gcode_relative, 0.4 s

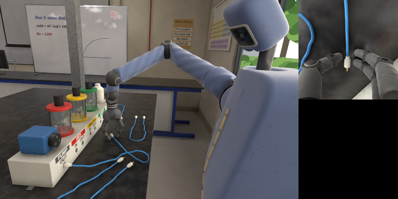R 727 -236 922, 1 0 -100, 66 75 0, 30, tips 0 -27 176, 15 26 178, -15 25 178. Base. Camera 193 603 1446, 32 -90 -28, -94 -35 4

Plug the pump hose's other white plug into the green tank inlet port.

G91 G1 X0.0 Y0.0 Z0.0 A0.0 B0.0 C0.0 S22.1
M100 (thumb) 0.0 4.1 -0.1
M100 (index) 0.0 -4.4 -0.3
M100 (middle) 0.0 -5.1 -0.1
